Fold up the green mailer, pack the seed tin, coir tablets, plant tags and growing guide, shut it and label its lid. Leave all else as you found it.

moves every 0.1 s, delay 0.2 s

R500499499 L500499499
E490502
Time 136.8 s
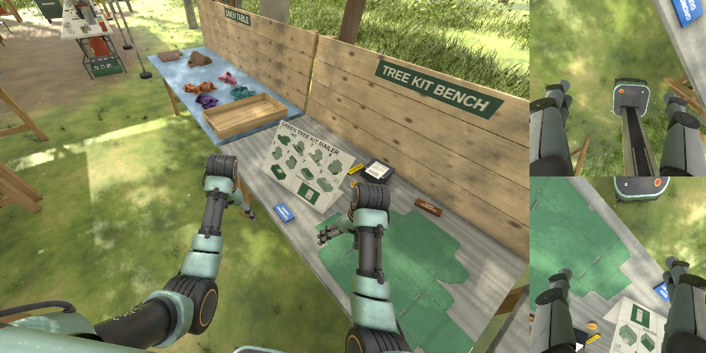C547 R563660325500600500401500516126t500425646i512574647m488574647e550628251 L472656350500600500599500484126t500575645i512426647m488426647e459624275 E508547

E466506
E432512
E400518
E379522
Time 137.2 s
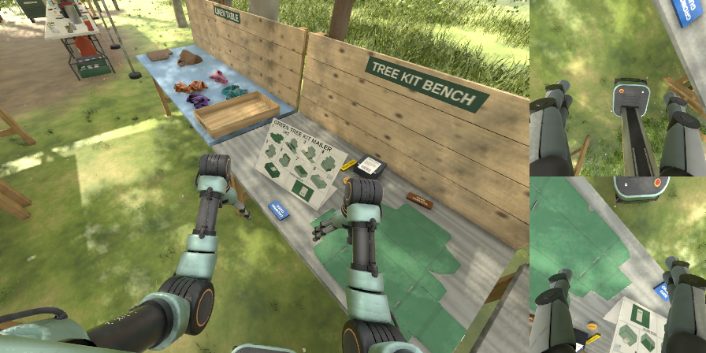C548 R556659329500600500400500510126t500425646i512574647m488574647e548628255 L463656348500600500600500490126t500575645i512426647m488426647e455623273 E504547

E375523
E390520
E421514
hold
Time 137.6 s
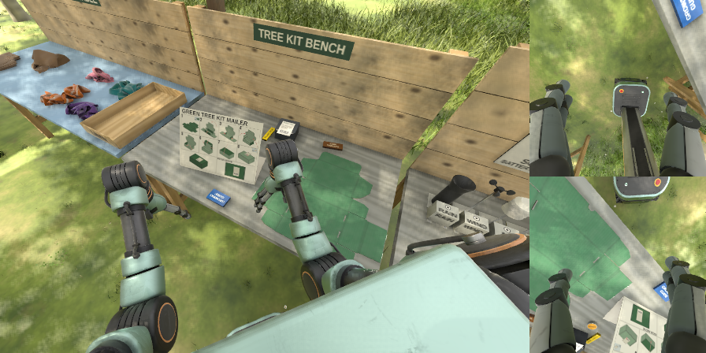C553 R503658347500600500407500463126t500425646i512574647m488574647e530626277 L412654320500600500593500537126t500575645i512426647m488426647e440621250 E477552

hold
hold
hold
hold
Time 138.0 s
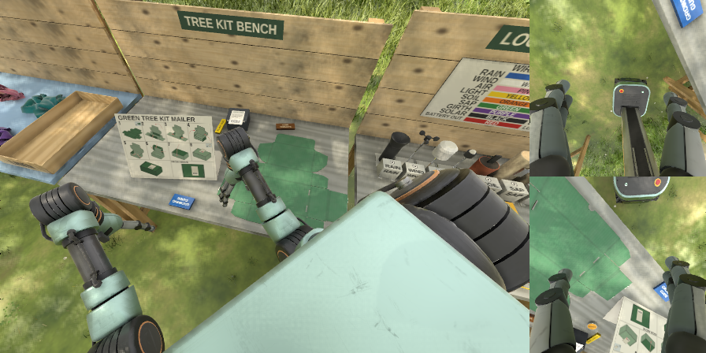C555 R479657346500600500417500444126t500425646i512574647m488574647e520625283 L395654301500600500583500556126t500575645i512426647m488426647e437621238 E465554

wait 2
R483502504499495507500t500505500i500495500m500495500 L477496495502513503500t500492500i500509500m500509500
R465506509499490514500 L453493491503526505500t500488500i500512500m500512500
R455506510498489518500t500504500i500496500m500496500 L439490488503533506500t500489500i500511500m500511500
R453503509498489519500t500504500i500496500m500496500 L437487487503533507500t500492500i500511500m500511500
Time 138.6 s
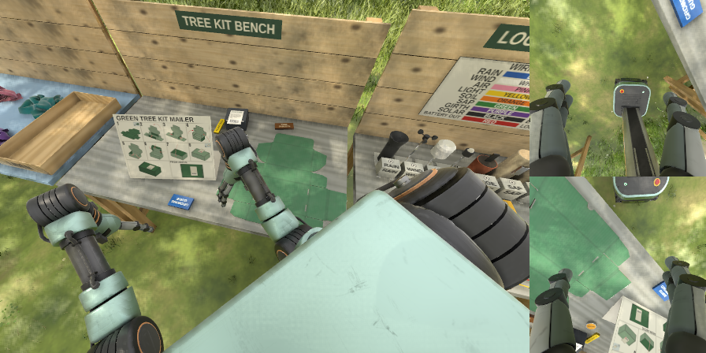C555 R476657347497600500419497442126t500426646i512572647m488572647e519625284 L392653301499600501586501551126t500573646i512429647m488429647e434621237 E465554

R455500509498491521500i500496500m500496500 L438483484503533508500t500493500i500511500m500511500
R456497509497492522500t500503500i500496500m500496500 L439478482503534509500t500494500i500511500m500511500
R457493509497494523500t500503500i500496500m500496500 L442473480502533509500t500494500i500511500m500511500
R458489509497495523500i500496500m500496500 L445471479501531509500t500493500i500511500m500511500
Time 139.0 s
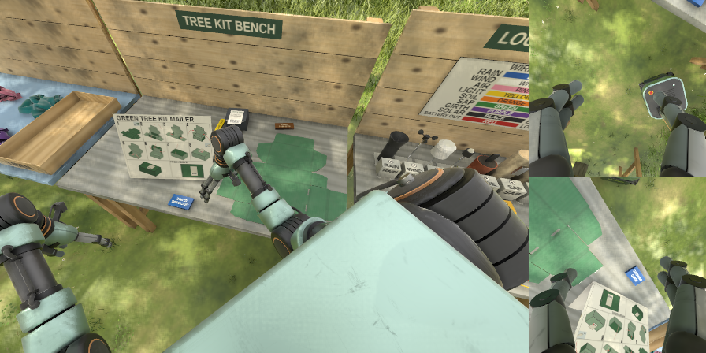C555 R458659351472596495432476431116t500433646i512566647m488566647e519623290 L367649296491599507599508507098t500560646i512444647m488444647e415618231 E465554

R458486511496498524500t500503499i500497499m500497499 L443467477501531510500t500492500i500511500m500511500
R459483514495500524500t500503499i500497499m500497499 L446466475500530511500t500492500i500511500m500511500
R463479517495502524500t500503500i500496500m500496500 L449462474500529511500t500491500i500512500m500512500
R469478518496504523500t500504500i500495500m500495500 L455462474500526511500t500491500i500511500m500511500
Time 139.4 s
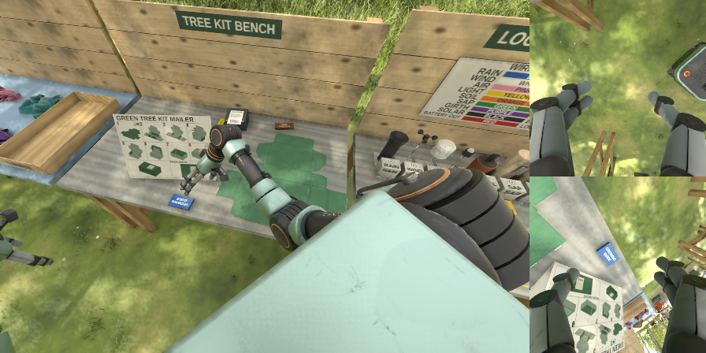C555 R439656356444582488448454428107t500436646i512560647m488560647e517619298 L342637289484597515590521463076t500551646i512458647m488458647e397610221 E465554

R482484512497504515500t500504500i500495500m500495500 L473474483500516507500t500491500i500505500m500505500
Rt500504500i500495500m500495500 L491488493500507503500t500489500i500504500m500504500
R500497500500500502500t500503500i500495500m500495500 Lt500489500
R502499500t500503500i500495500m500495500 L502499500t500494499i500507499m500507499
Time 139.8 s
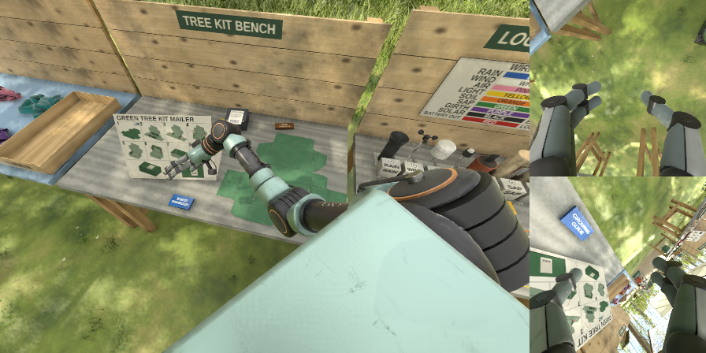C555 R426648362423563487460437433097t500441645i512555647m488555647e517616305 L324624280477595522569532435054t500541646i512470647m488470647e385601212 E465554

Rt500504500i500495500m500495500 Lt500497499i500501499m500501499
Rt500504500i500495500m500495500 Lt500498500
Rt500504500i500495500m500495500 Lt500498500i500498500m500498500
Rt500504500i500495500m500495500 L503499499
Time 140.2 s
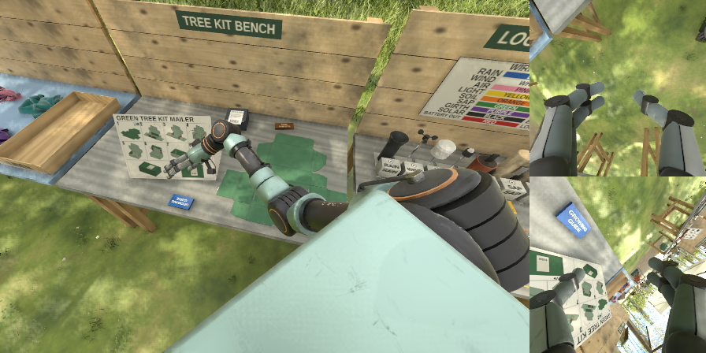C555 R425648363422561487462437433088t500445645i512550646m488550646e516616305 L323623280477595523568532434040t500531645i512474646m488474646e384601212 E465554

R502498498t500504500i500495500m500495500 L503498498
Rt500504500i500495500m500495500
Rt500504500i500495500m500495500 L502498499
Rt500504500i500495500m500495500
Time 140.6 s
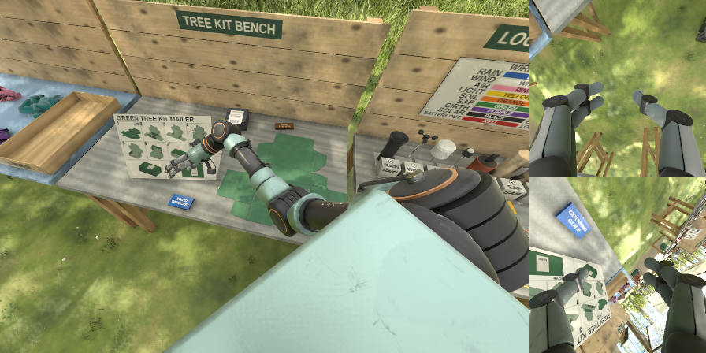C555 R425648362422561487461437433077t500450645i512544646m488544646e517616305 L324624280477595523568532434040t500529645i512472646m488472646e385601212 E465554

Rt500504500i500495500m500495500
Rt500504500i500495500m500495500
Rt500505500i500495500m500495500 B501500497
Rt500505500i500495500m500495500 B504501488
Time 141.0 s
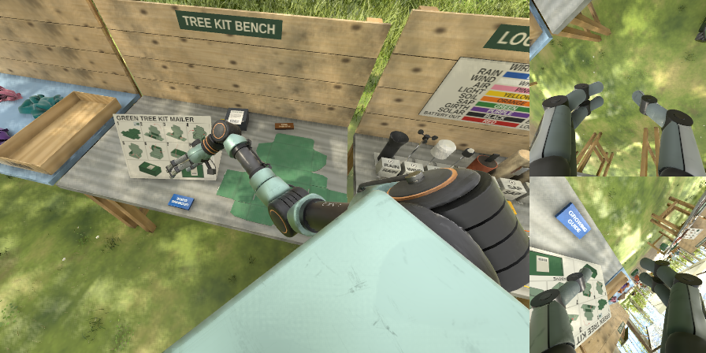C555 R425648362422561487461437433067t500454645i512538646m488538646e517616304 L324623280477595523568532434040t500529645i512472646m488472646e385601212 E465554

Rt500505500i500495500m500495500 B509501477
Rt500505500i500495500m500495500 B513502466
Rt500505500i500495500m500495500 B517502455
Rt500505500i500495500m500495500 B521502446
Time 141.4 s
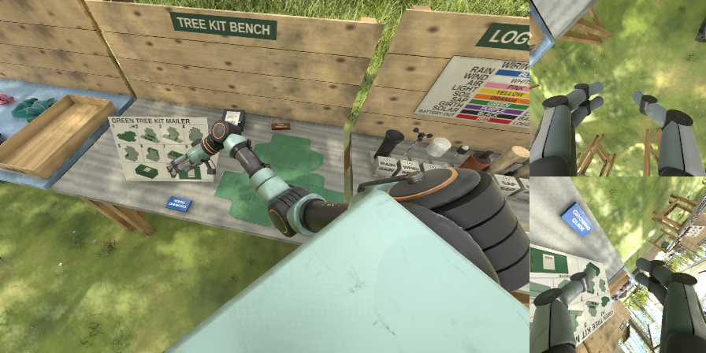C554 R425647363422561487462437433055t500460645i512532647m488532647e516616306 L324623280477595523568532434040t500529645i512472646m488472646e384601213 E465554

Rt500505500i500495500m500495500 B524502438
Rt500505500i500495500m500495500 B527502431
Rt500505500i500495500m500495500 B529502423
Rt500505500i500495500m500495500 B530502419
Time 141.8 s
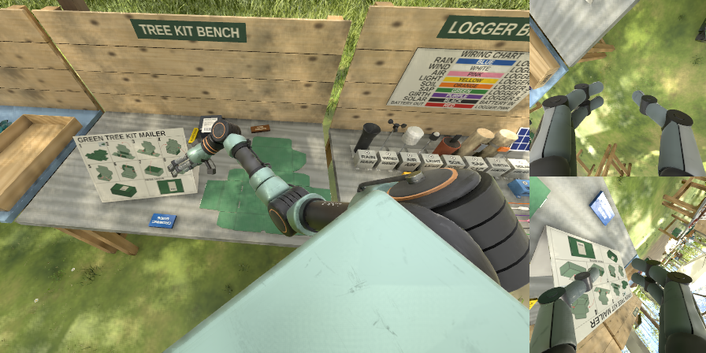C555 R425647363422561487461437433043t500466645i512527647m488527647e517616305 L324624280477595523568532434040t500529645i512472646m488472646e385601212 E465554

Rt500505500i500495500m500495500 B531502417
Rt500505500i500495500m500495500 B532502416
Rt500505500i500495500m500495500 B532503416
Rt500505500i500495500m500495500 B530503419
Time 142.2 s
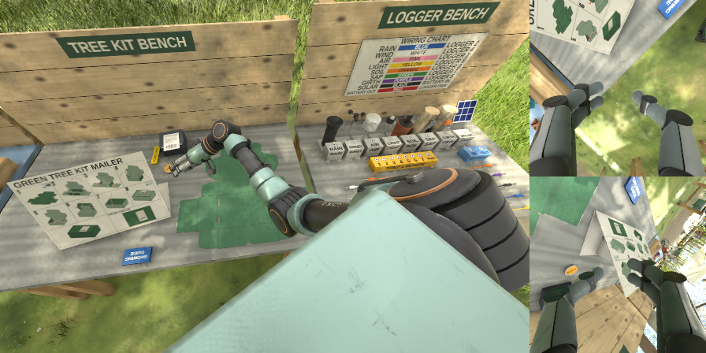C555 R426648362422561487461437433032t500472645i512521647m488521647e517616305 L324624280477595523568532434040t500529645i512472646m488472646e385601212 E465554

Rt500505500i500495500m500495500 B530502420
Rt500505500i500495500m500495500 B528502426
Rt500505500i500495500m500495500 B525502433
Rt500505500i500495500m500495500 B522502440
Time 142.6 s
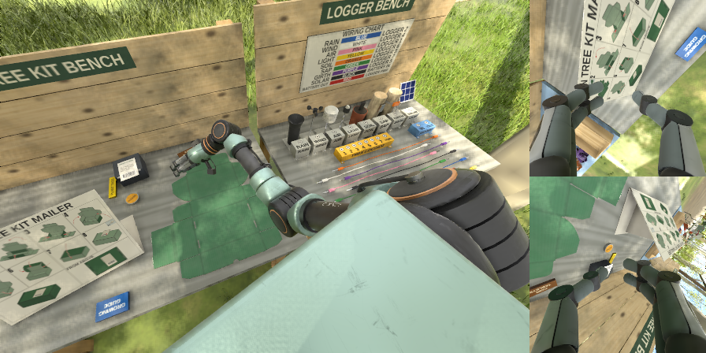C555 R426648362422561487461437433020t500478645i512515647m488515647e517616304 L324624280477595522568532434040t500529645i512472646m488472646e385601212 E465554

Rt500505500i500495500m500495500 B519502450
Rt500505500i500495500m500495500 B515502459
Rt500505500i500495500m500495500 B511501471
Rt500505500 B507501482
